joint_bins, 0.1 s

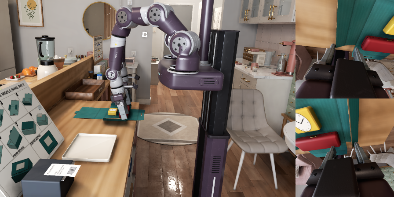R joints 10 44 36 100 1 16 -10, 310 -232 53, -26 5 -96, -2 -100 -5, 60. L joints -31 46 35 87 23 24 6, 315 -5 52, -26 -3 -97, -3 -100 4, 60. Torso joints 907. Base. Camera 216 1204 498, -1 -96 -28, -100 0 4

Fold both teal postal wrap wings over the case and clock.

125 128 128 128 128 127 130 205 126 129 127 126 129 129 129 199 128 128 128 128
